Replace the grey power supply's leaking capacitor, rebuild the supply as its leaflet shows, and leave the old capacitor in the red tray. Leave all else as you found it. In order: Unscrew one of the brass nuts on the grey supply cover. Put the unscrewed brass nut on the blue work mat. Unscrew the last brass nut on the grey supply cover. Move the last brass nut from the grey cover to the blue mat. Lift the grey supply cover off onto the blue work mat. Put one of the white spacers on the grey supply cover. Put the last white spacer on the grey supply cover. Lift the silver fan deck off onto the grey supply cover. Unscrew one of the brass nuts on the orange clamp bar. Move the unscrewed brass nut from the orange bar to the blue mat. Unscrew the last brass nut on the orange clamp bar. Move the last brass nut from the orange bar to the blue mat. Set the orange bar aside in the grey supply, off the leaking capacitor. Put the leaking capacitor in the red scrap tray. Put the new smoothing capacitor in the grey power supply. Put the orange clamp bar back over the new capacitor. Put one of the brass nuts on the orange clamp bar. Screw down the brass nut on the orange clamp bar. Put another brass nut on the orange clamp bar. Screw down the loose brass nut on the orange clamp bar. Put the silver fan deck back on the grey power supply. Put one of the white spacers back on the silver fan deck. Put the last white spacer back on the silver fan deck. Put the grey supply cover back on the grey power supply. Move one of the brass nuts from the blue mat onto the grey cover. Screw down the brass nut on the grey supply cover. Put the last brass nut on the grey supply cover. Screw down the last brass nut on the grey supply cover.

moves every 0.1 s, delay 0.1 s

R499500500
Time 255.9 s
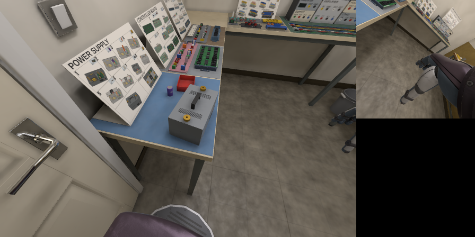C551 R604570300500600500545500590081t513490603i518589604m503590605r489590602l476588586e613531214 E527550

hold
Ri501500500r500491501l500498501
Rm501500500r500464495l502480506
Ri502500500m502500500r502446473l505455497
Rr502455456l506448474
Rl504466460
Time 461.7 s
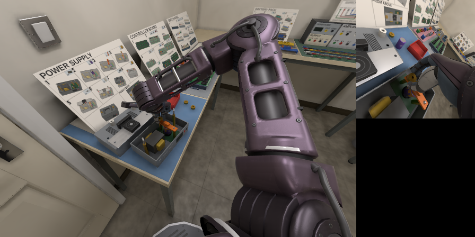C546 R480596348500600499529501596025t513521604i520558605m505558605r492533555l482533549e537522327 E469546

R500504500501558499500e435480479
R499502499501536499500e462492487
hold
hold
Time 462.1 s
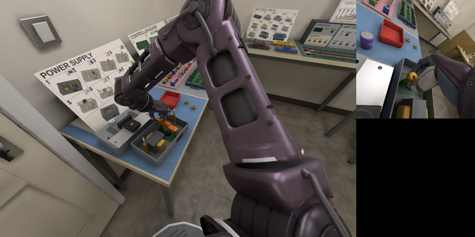C546 R481598348500600500581500559025t513521604i520558605m505558605r492533555l482533550e513512320 E469546

hold
Rt500502500i500498500m500498500
R499499499500499500500t500505500i500495500m500495500
R500499499500498500500
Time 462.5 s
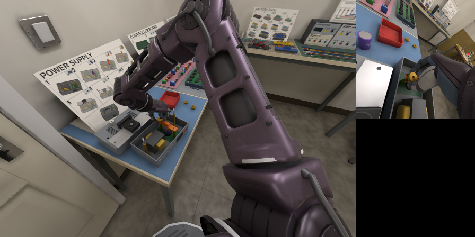C546 R481598348500600500581500559023t513521604i520558605m505557605r492533555l482533550e512512319 E469546

R500499499t500504500i500495500m500499500
R500499499500499500500t500502499i499498499m500498499
R499500499500497500500t500508498i499497499m500496499r500501499l500500499
R499500499500487500500t500510497i499496498m500495498r500500497l501500498
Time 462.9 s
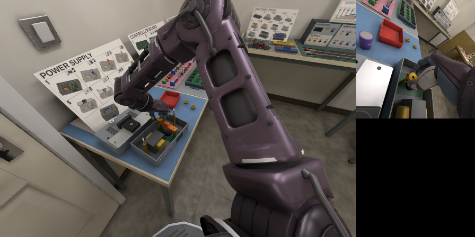C546 R481598348500600500579500561019t513524604i520555605m505555605r492534555l482533549e513512319 E469546

R500499499500474500500
R500499499500459501500i500495499m500495498r500500498l501500498
R500500499500447501500r500500498l500500498e547503510
R499500498500441500500t501511497r500500498e567521518
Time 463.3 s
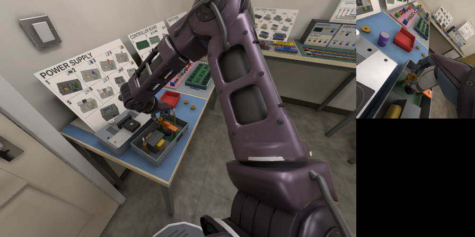C546 R481598348500600500549500587018t513524604i520555605m506555605r492534552l483533547e518510320 E469546

R499500498500439501500t501512497i499494499m499494498r500500498l500500498e579538519
R499499499500440501500t501512496i499493498m499493497r500500498e580548512
R499499499501440501500t501513496r500500498l500501498e573551504
R499499499501442501500r500501498e558545497
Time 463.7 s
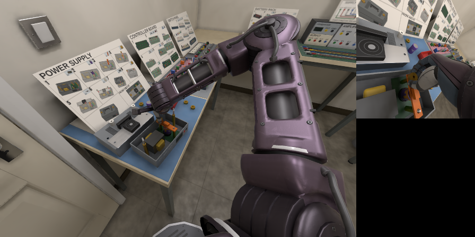C546 R480598348500600499459501591017t513525604i520554605m505555605r492533550l482533545e552527326 E469546

R500499499500444500500l500501498
R499500499500448500500r500501499
R499499499501454501500
R499499499501458501500
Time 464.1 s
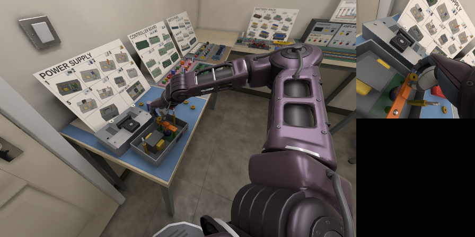C546 R480598348501600499410501543017t512525604i520554605m504554605r492534548l482534543e563534324 E469546

R499499499501457500500m501493498r499501499l500501500
R499499499500456500500
R499499499500452500500
R499500498500447500500
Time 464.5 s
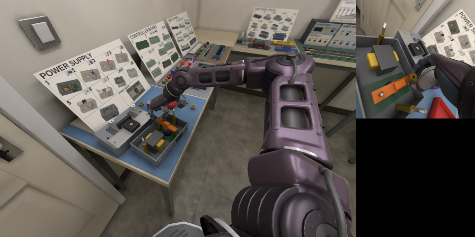C546 R481598348501600500401501486017t513525604i521554605m506554605r491535547l482535543e561540326 E469546

R499500498500442501500
R499500498500439501500e455509514
R499500498500446501500e452495511
R499499498500466500500
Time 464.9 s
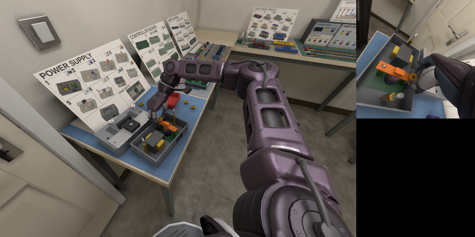C546 R480598348499600500439499421017t513524604i521554605m506554605r491535547l482535543e546544331 E469546

hold
Ri498494498m499495498r500501499
hold
Rt500513496
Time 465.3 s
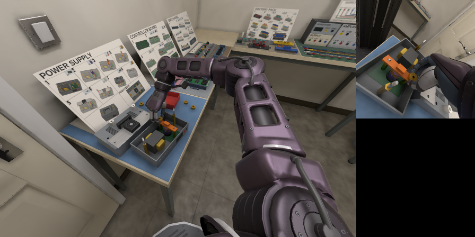C546 R480598348500600499449499414017t514524604i520554605m505554605r491536547l482535543e542543332 E469546

R499499498501502499500t500506498i500498499m500498499
R499499498501504500500t500499500i501500500m501500500r500499500
R500496498500521500500t500498500i501503500m501503500
R500493499500543500500t501498500e539490490
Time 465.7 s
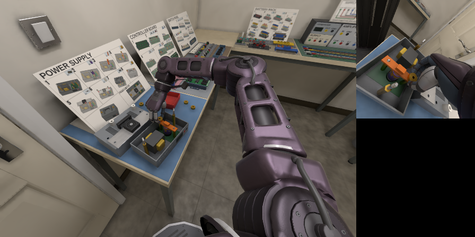C546 R480598348500600500445500416019t513522604i520554605m505554605r491536547l482535543e543542332 E469546

R501492499500559500500e546484486
R501495499501564500500e543480483
R499498498500557501500t499500500i500501500m500502500r500500503l500500502e531478484
R498499498500547501500i499501500r500499503l501498504
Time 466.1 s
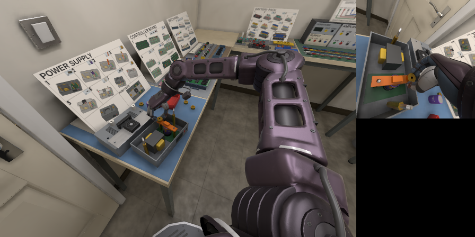C546 R480596348501600501401501487023t514521604i521557605m506557605r491535548l482535543e560535326 E469546

R499499498500540501500r500499506l500499503e507479491
R499499498500538500500l501498504e505488494
R499499498499538500500r500500504l500499503e505500498
R499499499500539500500e503511502
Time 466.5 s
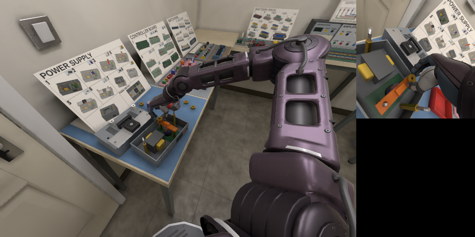C546 R481596348501600500408501539024t513521604i520558605m506558605r491534553l482533548e563529323 E469546

R499499501500540501500r500500502e500518505
R499500501501548500500l500500501e491518509
R499500501500557500500
R498499500501563500500e454485512
